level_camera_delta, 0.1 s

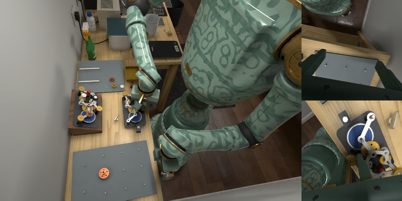R 43 654 386, -1 100 -1, -99 -1 14, 24. L 120 639 148, 0 100 -1, 14 -1 -99, 110. Base. Camera 731, 10 84 54, 99 -12 0

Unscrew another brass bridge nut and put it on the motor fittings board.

R500497500500474500490 L500500500
